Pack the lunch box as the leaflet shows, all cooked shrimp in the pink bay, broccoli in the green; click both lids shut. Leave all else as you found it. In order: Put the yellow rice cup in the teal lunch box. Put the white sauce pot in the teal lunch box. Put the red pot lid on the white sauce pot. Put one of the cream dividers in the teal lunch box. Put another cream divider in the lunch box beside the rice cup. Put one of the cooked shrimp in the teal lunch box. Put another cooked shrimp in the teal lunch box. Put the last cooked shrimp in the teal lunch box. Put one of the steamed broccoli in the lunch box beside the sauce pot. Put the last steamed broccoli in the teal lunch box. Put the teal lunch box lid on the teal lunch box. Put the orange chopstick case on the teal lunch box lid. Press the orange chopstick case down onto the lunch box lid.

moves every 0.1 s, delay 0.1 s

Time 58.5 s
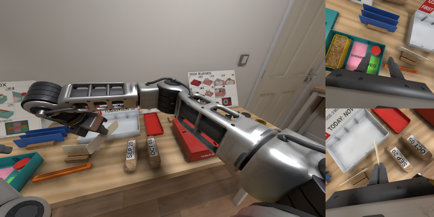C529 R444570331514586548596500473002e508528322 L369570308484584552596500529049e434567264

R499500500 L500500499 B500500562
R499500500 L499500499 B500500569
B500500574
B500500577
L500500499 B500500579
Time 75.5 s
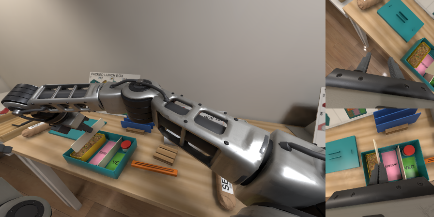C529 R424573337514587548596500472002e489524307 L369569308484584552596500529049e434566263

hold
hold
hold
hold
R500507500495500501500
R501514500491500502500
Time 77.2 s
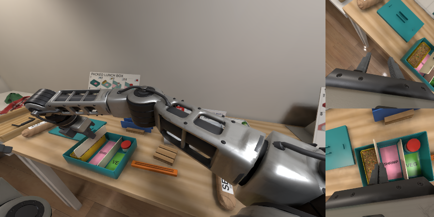C529 R424582337511593536596500472002e490529309 L369570308484584552596500529049e434567263

R500508500
R499508501
R499509500
R500510499
R501511500
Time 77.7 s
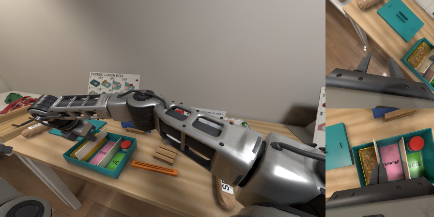C529 R424586337511593536596499472002e490531309 L369570308484584552596500529049e434567263

R501512501
R500512500
R500511500
R500507500
R500502500
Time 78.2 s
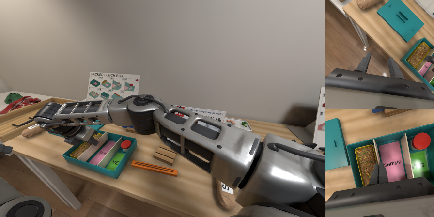C529 R424592337511593536596500472002e490534309 L369570308484584552596500529049e434567263

hold
hold
hold
R500500500500500500515
hold
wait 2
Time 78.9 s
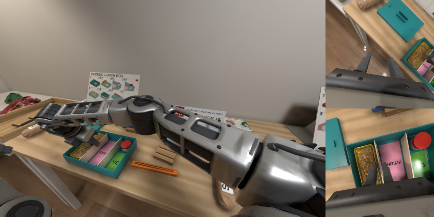C529 R424593337511593536596500472017e490535309 L369570308484584552596500529049e434567263

R501497501
R503481503
R508464507
R521462515498501501500
R533469524497501501500
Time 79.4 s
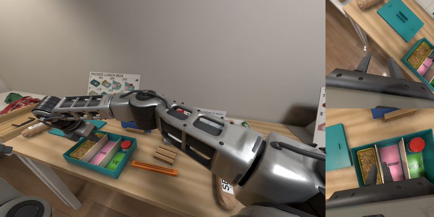C529 R426585339511593536596500472017e492530311 L369570308484584552596500529049e434567263

R540474530497501501500
R541475530497501501500
R542477529
R543479528498501500500
R544482526497502500500
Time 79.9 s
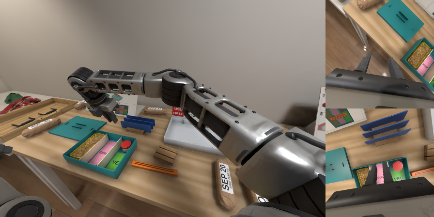C529 R446570353509594531596500471017e512522325 L369570308484584552596500529049e434567263

R546485524497502501500
R548489523497501501500
R550492521497501501500
R552495519
R553497518498501500500
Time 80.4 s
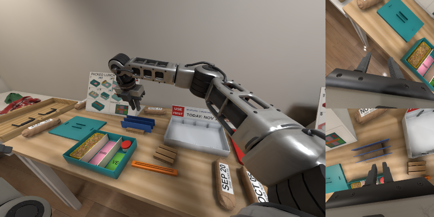C529 R471563366508596526595501468017e535520331 L369570308484584552596500529049e434567263

R554499518497501500500
R554499517497501501500
R554499517497502501500
R554499517
R554499517498501500500
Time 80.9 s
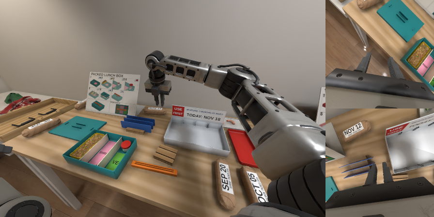C529 R500562375507597522594501466017e559522331 L369570308484584552596500529049e434567263

R554499517497501501500
R554499517497501501500e530501489
R554500517498501500500
R553500516498501500500
R554502515497502501500
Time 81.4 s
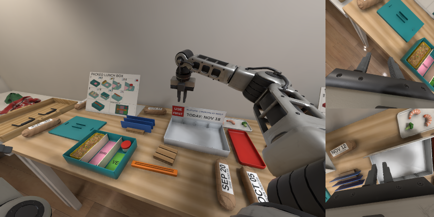C529 R529561384506598517594501465017e576524326 L369570308484584552596500529049e434567263

R554505512
R553509510498501500500
R552512507498501500500
R552515505497501501500
R553518502497501501500
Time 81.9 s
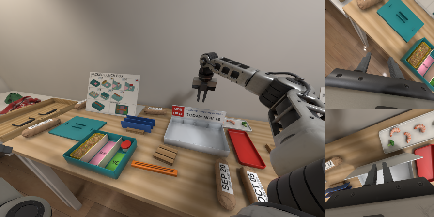C529 R558565390505599513593500463017e587527320 L369570308484584552596500529049e434567263

R552520500498501501500
R552523498498502500500
R550524498498502500500
R543525498498501500500
R532525499
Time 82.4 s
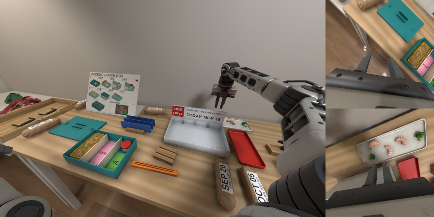C529 R585576389503600508592500460017e594531314 L369570308484584552596500529049e434567263

R518522500
R506517500500500500500
R500509500
hold
hold
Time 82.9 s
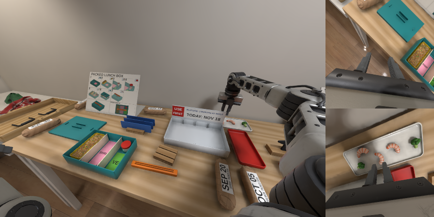C529 R594586389503600507592500460017e596533313 L369570308484584552596500529049e434567263

hold
hold
R502510501500495500516
R503521502500490500500
R503525503500489500500
R503524503500490500500
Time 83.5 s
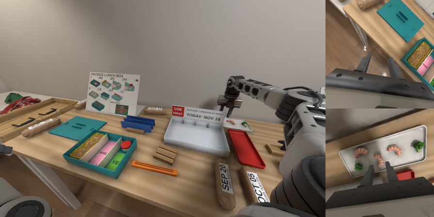C529 R595592390502600507595500469033e595534314 L369570308484584552596500529049e434567263

R502522502500494500500
R502521502500497500500
R500517501
R500512500
R500506500
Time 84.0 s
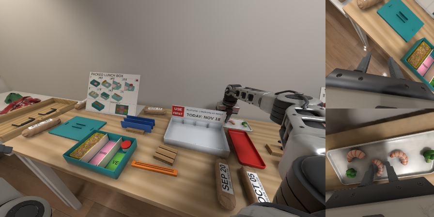C529 R596602390502600507597500477033e593537315 L369570308484584552596500529049e434567263

hold
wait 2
R500499500500500500497
hold
R500500500
R500500500500500500497
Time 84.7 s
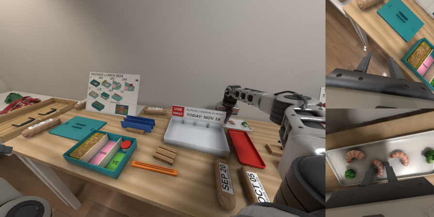C529 R596603390502600507597500477030e593537316 L369570308484584552596500529049e434567263

hold
R500500500500500500497
hold
R500500500500500500497
hold
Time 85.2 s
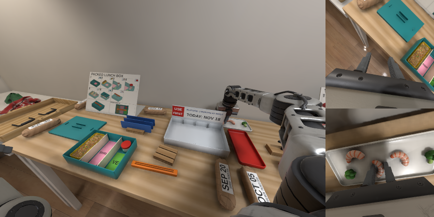C529 R596603390502600507597500477021e593537316 L369570308484584552596500529049e434567263

R500500500500500500497
hold
R500500500500500500497
hold
R500500500500500500497
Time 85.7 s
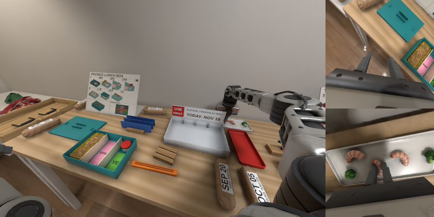C529 R596603390502600507597500477015e593537316 L369570308484584552596500529049e434567263

hold
hold
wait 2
R500481500
R499461500
R495451501500498500500e502485499 Le499500500
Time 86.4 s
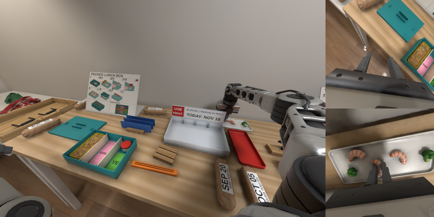C529 R596598390502600507597500477013e593536315 L369570308484584552596500529049e434567263

R489452502500496500500
R481452503500494500500
R475453502500493500500
R470458500499492500500
R467464497499492500500
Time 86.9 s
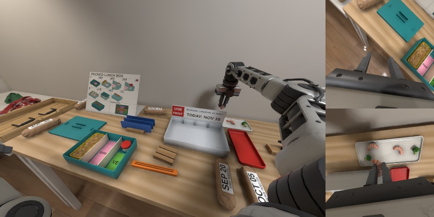C529 R587572391501600507599500486013e592529316 L369570308484584552596500529049e434567263

R461473492500492500500
R456480487500492500500
R453488483500491500500
R450492481500491501500
R449494479499492500500
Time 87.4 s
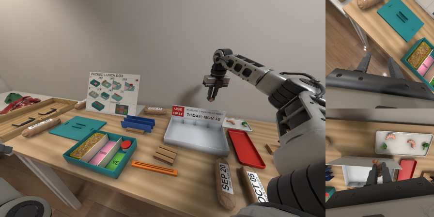C529 R565560385500600508600500502013e590526317 L369570308484584552596500529049e434567263

R448493479499492500500e491494506
R448493479500492501500e490492506
R449493480500491501500
R450494480499491500500
R449493480499492500500
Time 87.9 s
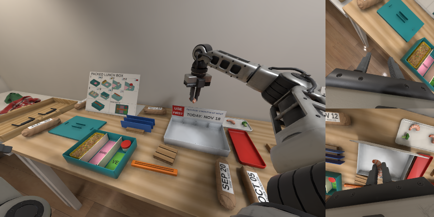C529 R537556375499600507598500517013e586523320 L369569308484584552596500529049e433566263

R449494479500492500500
R449495480500492501500
R449497481500491501500
R449500482500491500500
R449503483500492500500
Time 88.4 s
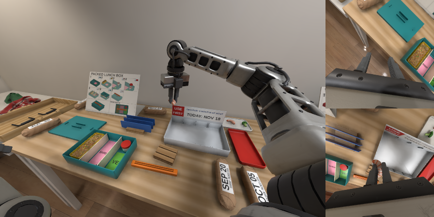C529 R510554364498600507595500532013e573520327 L369569308484584552596500529049e433566263

R450507484499492501500
R450511485499492501500
R450514486500492500500e463498506
R450517487501491500500
R451520487501491500500
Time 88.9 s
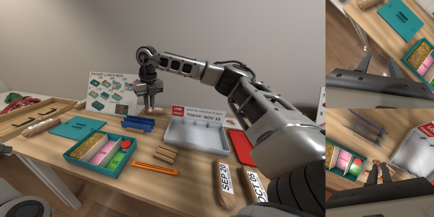C529 R483560356497600506589500546013e554520331 L369570308484584552596500529049e434567263

R452523488500492500500
R451522489500492501500
R451522489500492501500
R451522488500491501500
R451523488500491500500
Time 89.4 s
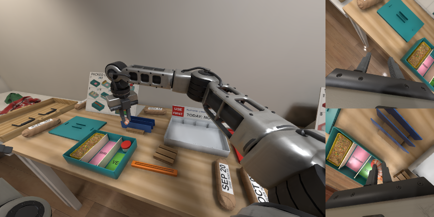C529 R456572350496600505580500560013e531523331 L369570308484584552596500529049e434567263

R452523489500492500500
R460524491500493500500
R470524493501495501500
R484521496
R495516499
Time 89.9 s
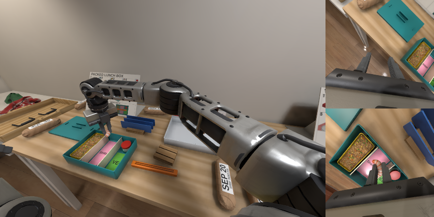C529 R435584345496600505572500569013e508530324 L369570308484584552596500529049e434567263

R500509501
hold
hold
R501500500
hold
R500500500
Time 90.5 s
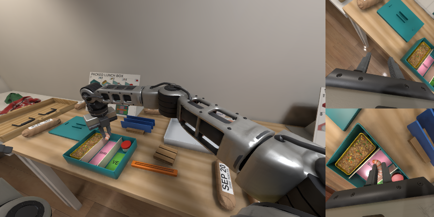C529 R435588345495600505572500569013e507532323 L369570308484584552596500529049e434567263

R500502500
R500512500
R500523500
R500529500
R500528500
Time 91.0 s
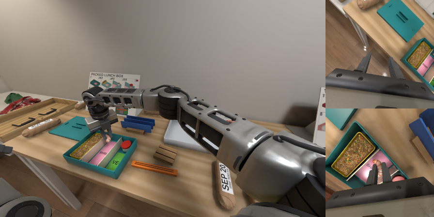C529 R435592345495600505572500569013e507534323 L369570308484584552596500529049e434567263

R500523499
R500516500
R500508500
hold
hold
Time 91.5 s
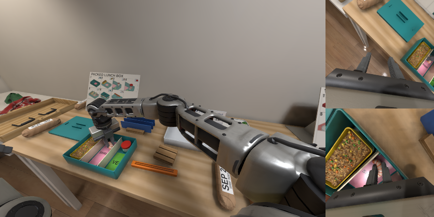C529 R435603345495600505572500569013e507540322 L369570308484584552596500529049e434567263

R500500500
hold
R500500500499500500514
hold
hold
hold
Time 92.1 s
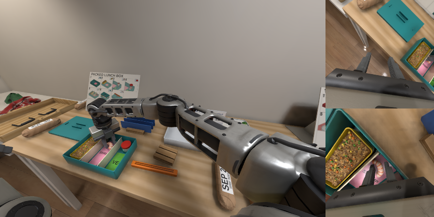C529 R435603345495600504572500569027e507540322 L369570308484584552596500529049e434567263

R500489500
R500470500
R503456501501500500500
R508455501
R520461501
